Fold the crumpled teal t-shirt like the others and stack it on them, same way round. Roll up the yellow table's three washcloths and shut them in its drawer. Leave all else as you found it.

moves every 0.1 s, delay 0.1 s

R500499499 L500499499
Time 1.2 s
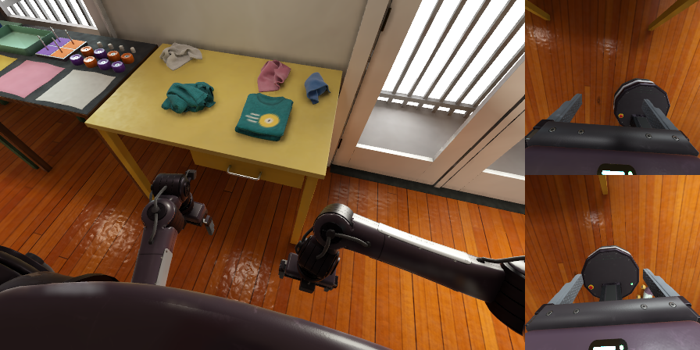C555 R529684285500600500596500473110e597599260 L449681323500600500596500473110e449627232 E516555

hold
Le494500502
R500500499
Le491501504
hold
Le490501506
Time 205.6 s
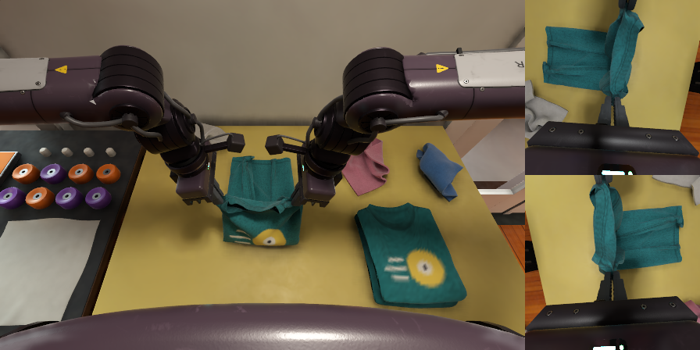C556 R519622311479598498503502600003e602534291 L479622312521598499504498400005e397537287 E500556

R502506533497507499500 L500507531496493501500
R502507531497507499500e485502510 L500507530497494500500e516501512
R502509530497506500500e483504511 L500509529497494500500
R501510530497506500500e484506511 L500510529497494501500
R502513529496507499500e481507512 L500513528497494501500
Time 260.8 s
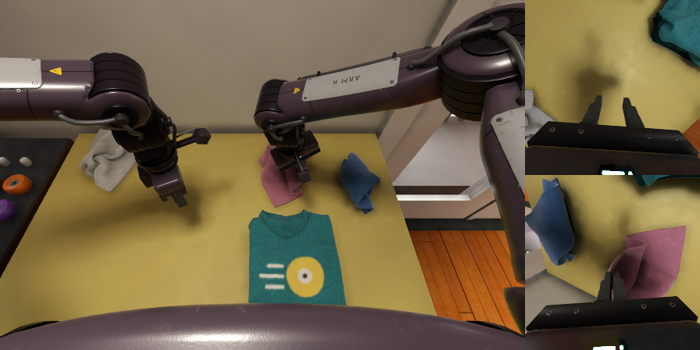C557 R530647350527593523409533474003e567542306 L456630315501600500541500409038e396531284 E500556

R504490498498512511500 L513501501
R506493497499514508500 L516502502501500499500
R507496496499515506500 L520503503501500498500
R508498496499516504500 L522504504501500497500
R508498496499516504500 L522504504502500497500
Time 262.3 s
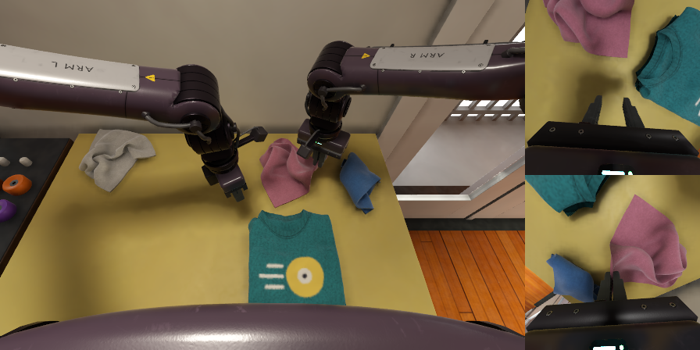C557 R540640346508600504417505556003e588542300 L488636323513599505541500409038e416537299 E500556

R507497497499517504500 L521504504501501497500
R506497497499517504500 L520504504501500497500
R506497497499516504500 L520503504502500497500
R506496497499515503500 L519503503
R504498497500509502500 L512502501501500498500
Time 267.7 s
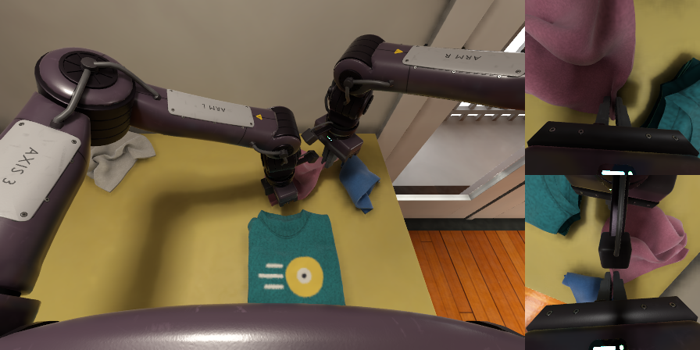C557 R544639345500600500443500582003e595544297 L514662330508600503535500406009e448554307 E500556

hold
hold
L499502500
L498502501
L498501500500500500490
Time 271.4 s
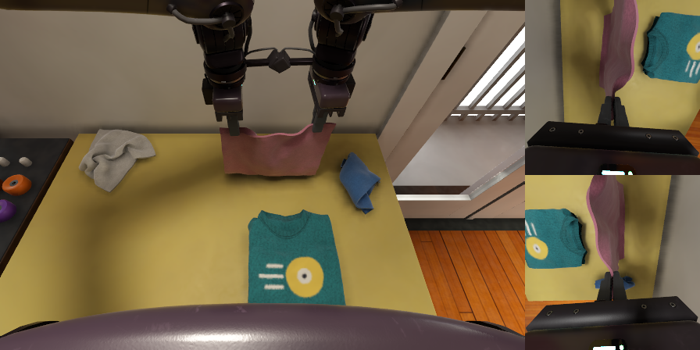C557 R530601342500600500494500600003e583515291 L486602340501600500506500400004e429515294 E500556

R489474493500503500500e487484493 L487474496500502500500e498481486
R489474493500503500500e488487494 L487474496500503500500e497483486
R488474493500503500500e486484492 L488474496500503500500e496487489
R489476494500503500500e485484492 L488477496e497490491
R494485496 L492486497500501500500
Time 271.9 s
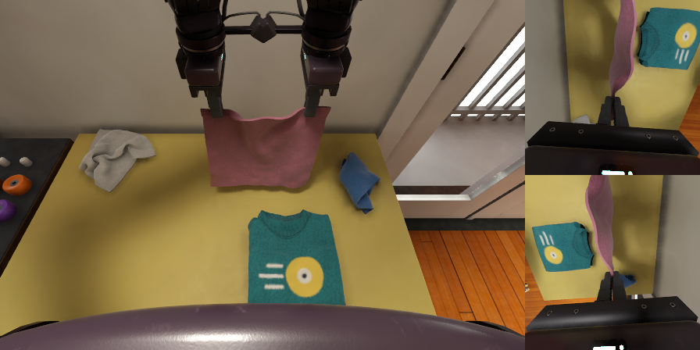C557 R524587339500600500499500600003e578505286 L479588339501600500501500400004e426506287 E500556

R498495498
L501499500
hold
hold
hold
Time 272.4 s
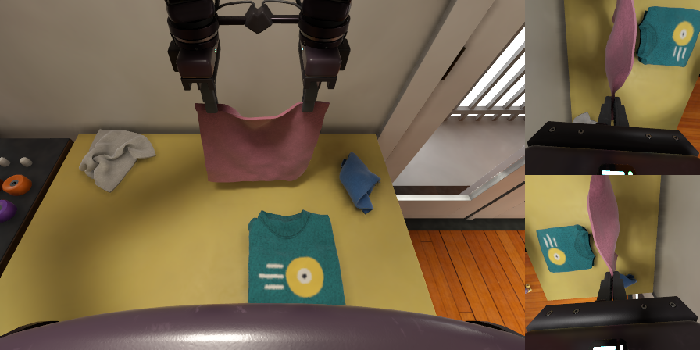C557 R523585339500600500500500600003e576503285 L478586339500600500501500400004e425504285 E500556

hold
R500499498 L500499498
hold
hold
hold
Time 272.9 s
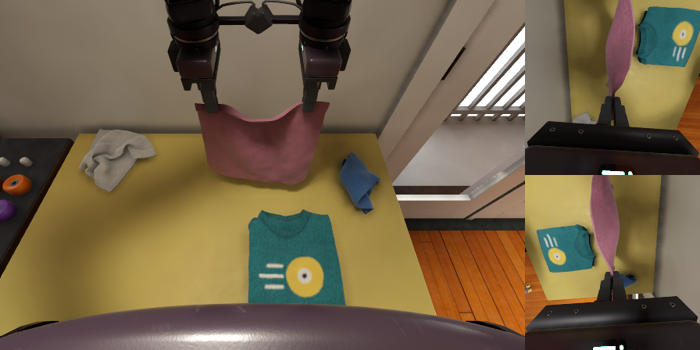C557 R523585339500600500500500600003e576503285 L478585339501600500501500400004e425504285 E500556

hold
hold
hold
hold
hold
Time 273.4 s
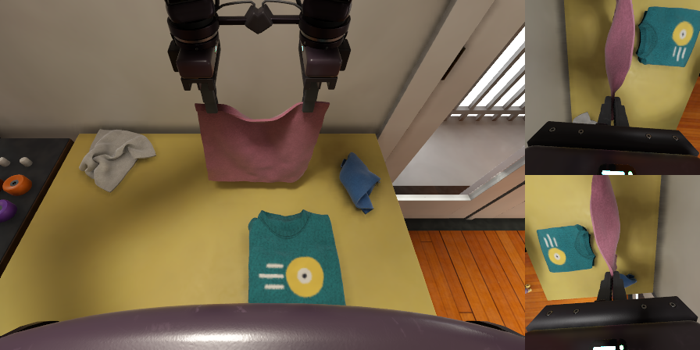C557 R523585339500600500500500600003e576503285 L478585339501600500501500400004e425504285 E500556

hold
hold
hold
hold
hold
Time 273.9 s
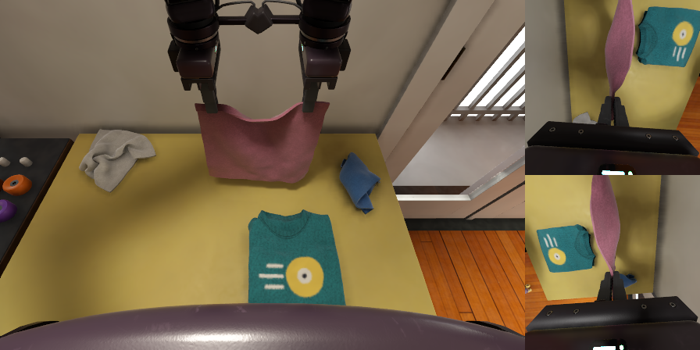C557 R523585339500600500500500600003e576503285 L478585339501600500501500400004e425504285 E500556

hold
hold
hold
hold
hold
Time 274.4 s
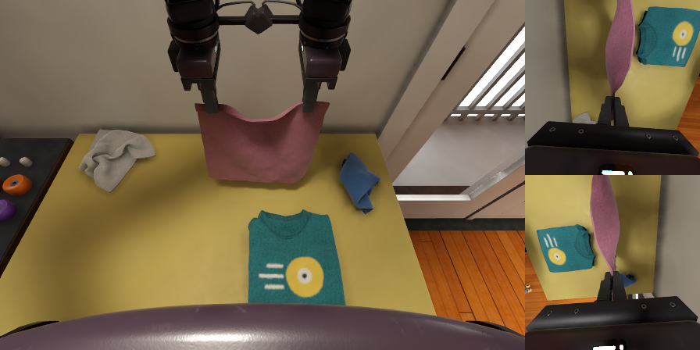C557 R523585339500600500500500600003e576503285 L478585339501600500501500400004e425504285 E500556

hold
hold
hold
hold
hold
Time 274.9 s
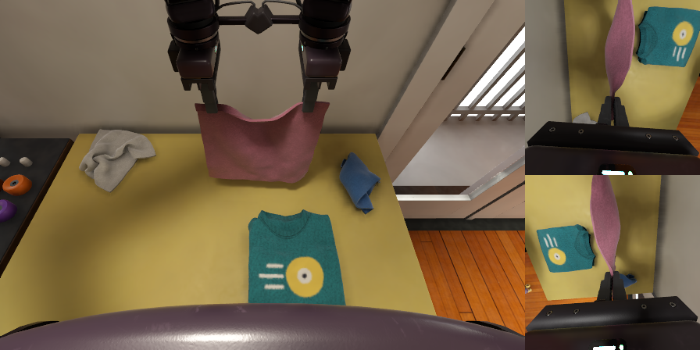C557 R523585339500600500500500600003e576503285 L478585339501600500501500400004e425504285 E500556

hold
hold
hold
hold
hold
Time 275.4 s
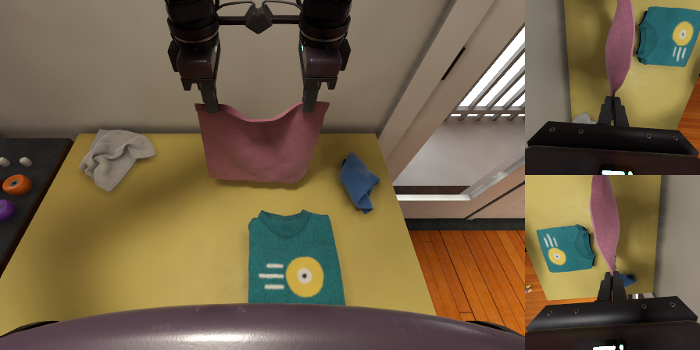C557 R523585339500600500500500600003e576503285 L478585339501600500501500400004e425504285 E500556

hold
hold
R501500508502500500500 L499499508502501500500
R503500518505500500500 L498499518504501500500
R503500522506500500500 L498500522506500500500
R503499522506500500500 L498500522506500500500
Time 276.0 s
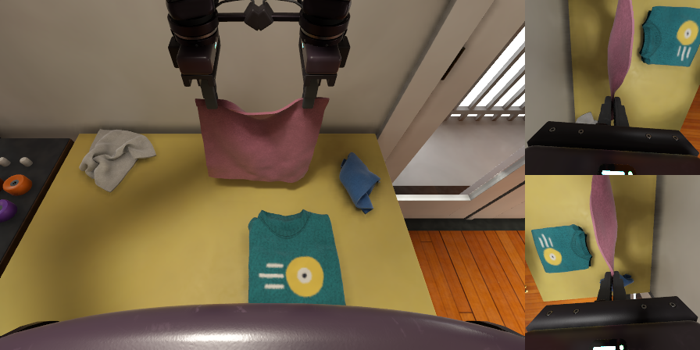C557 R524585344500600504500496600003e575504286 L477585344501600504500504400004e426505286 E500556

R503499521506501500500 L498499521506500501500
R503499520506500500500 L498498520506500501500
R503499520506500500500 L498498520506501500500
R503499521506500500500 L498499521506501500500
R503500522506500500500e491503504 L497499522506500500500
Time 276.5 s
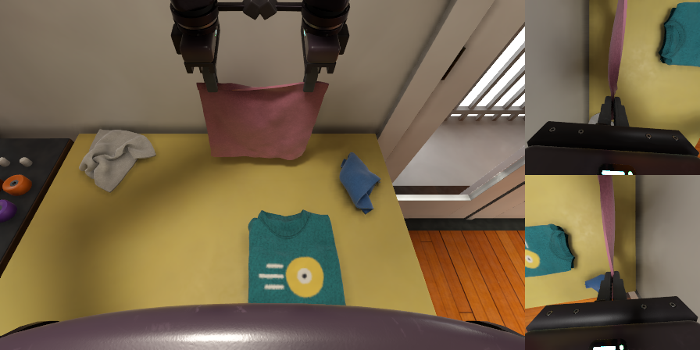C557 R525585356500599515500485599003e573505288 L476585356500599514500514401004e429506288 E500556

R503499520505500500500 L497499519506500500500
R502498511504500500500 L498499511
hold
R502499498
hold
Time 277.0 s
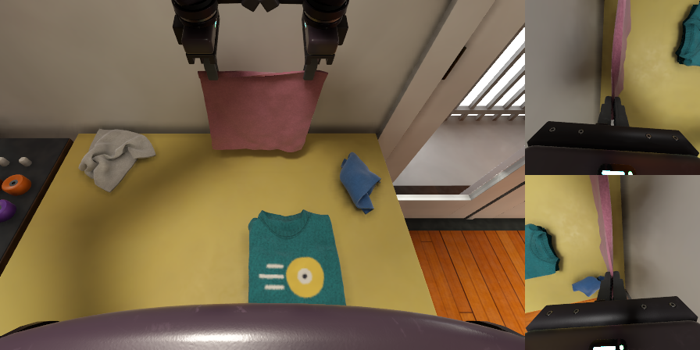C557 R526585363499598521500479598003e572505288 L476585363500598520500520402004e430507289 E500556

hold
hold
B499502500
B496508500
B490517500
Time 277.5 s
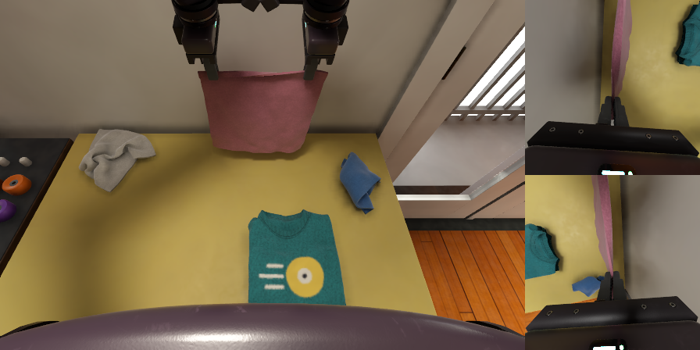C557 R526585363499598521500479598003e571505288 L476585363500598520499520402004e429507288 E500556

B484527500
B480536500
B476543501
B473549501
B470553500
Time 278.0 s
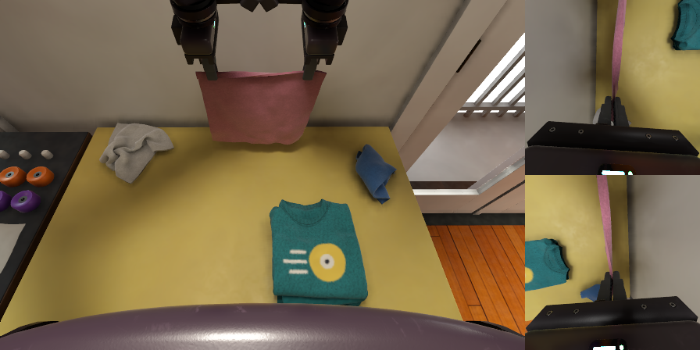C557 R525585363499598521500479598003e571505288 L475585363500598520499520402004e429507288 E500556

B469556500
B468557500
B469556500
B470554500
B472550501
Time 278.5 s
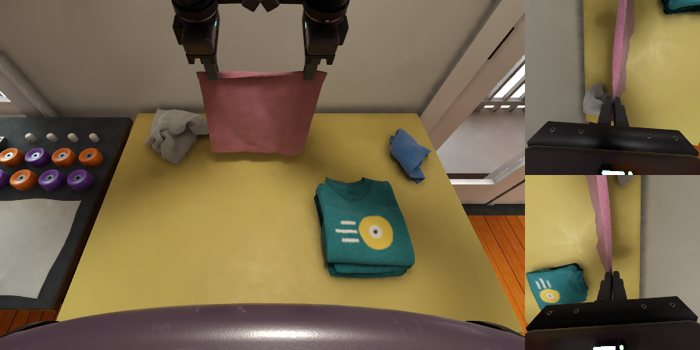C557 R526585364499598521500479598003e569505287 L476585363501598521499521402004e427507287 E500556

B475545501
B479538500
B483530500
B488521500
B493511500
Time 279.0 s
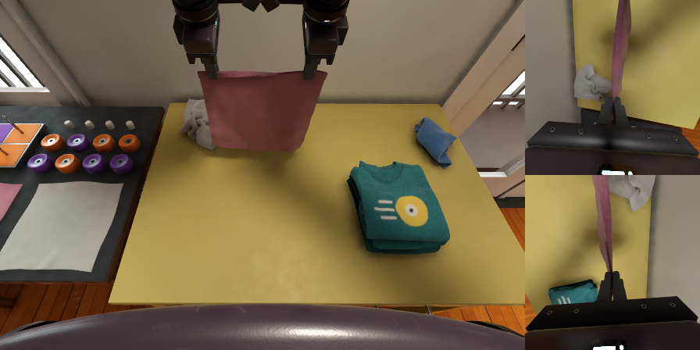C557 R526585364500598521500479598003e573505289 L476585364501598521500521402004e431507290 E500556

hold
hold
hold
hold
hold
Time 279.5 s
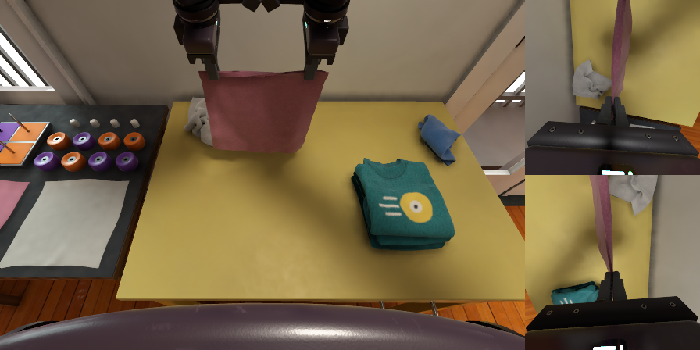C557 R526585364499598521500479598003e571505288 L476585364500598520499520402004e430507289 E500556

R498498497 L498499497
L500499498500500500500
hold
R502500499
hold
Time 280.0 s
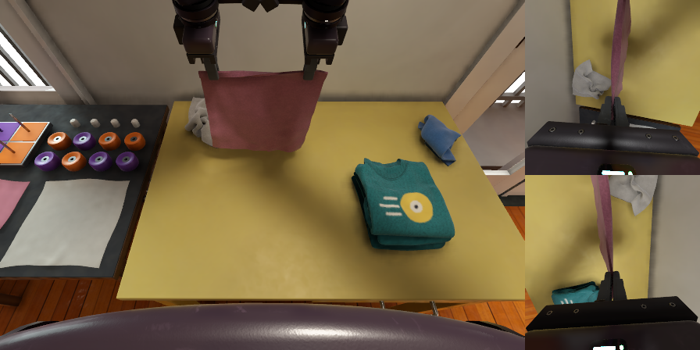C557 R526585364500598521500479598003e572505288 L476585364501598520499520402004e430507289 E500556

L499499498
hold
hold
hold
hold
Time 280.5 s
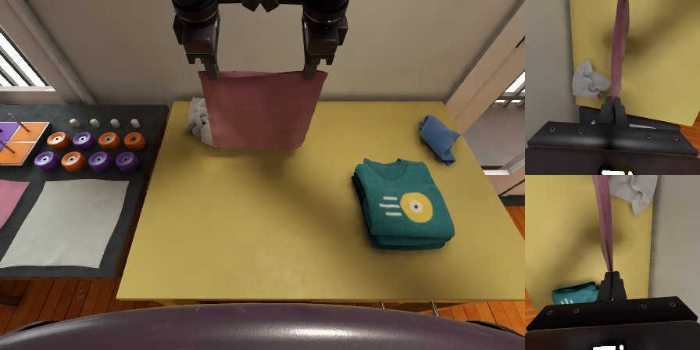C557 R526585364500598521500479598003e572505288 L476585363501598520499520402004e430507289 E500556

hold
hold
hold
hold
hold
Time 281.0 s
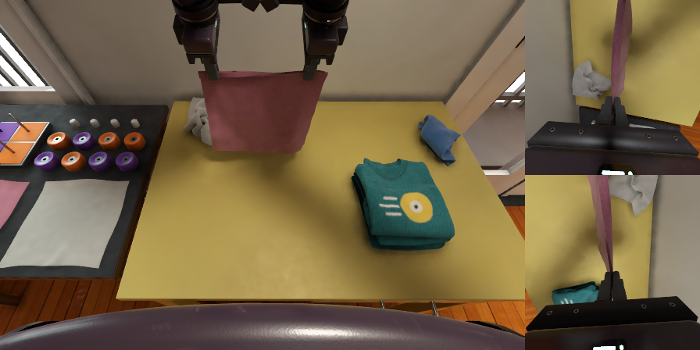C557 R526585364499598521500479598003e572505288 L476585363501598520499520402004e430507289 E500556

hold
hold
hold
hold
hold
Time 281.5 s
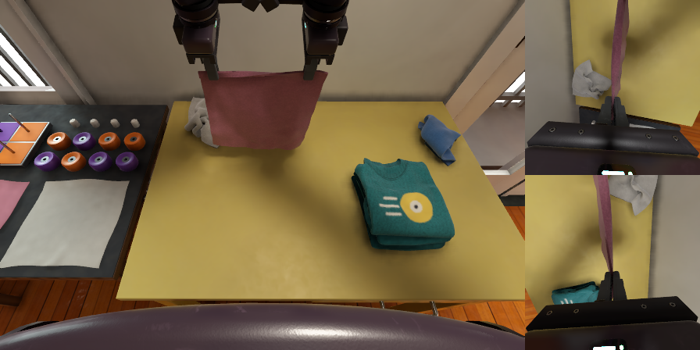C557 R526585364499598521500479598003e572505288 L476585363501598520499520402004e430507289 E500556

hold
hold
hold
hold
hold
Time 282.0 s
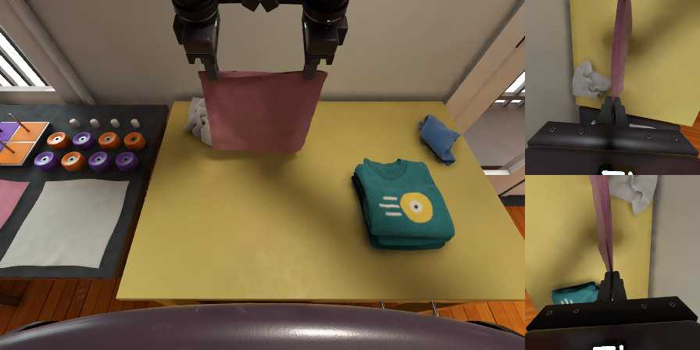C557 R526585364499598521500479598003e572505288 L476585363501598520499520402004e430507289 E500556

hold
hold
hold
hold
hold
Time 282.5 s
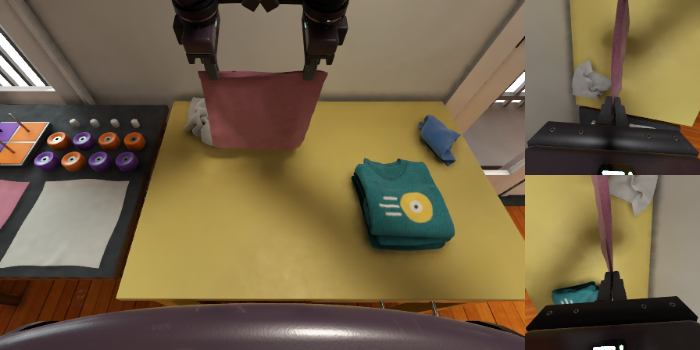C557 R526585364499598521500479598003e572505288 L476585363501598520499520402004e430507289 E500556

hold
hold
hold
hold
hold
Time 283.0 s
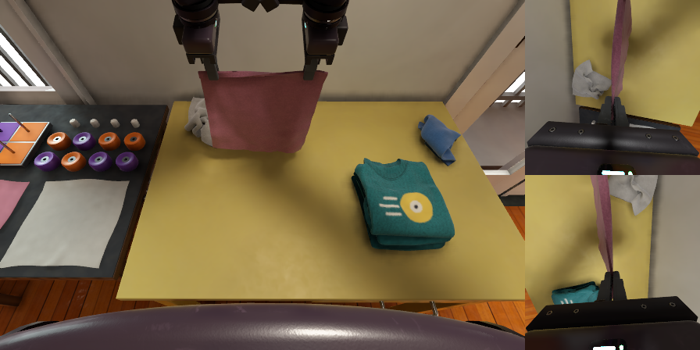C557 R526585364499598521500479598003e572505288 L476585363501598520499520402004e430507289 E500556

hold
hold
hold
hold
hold
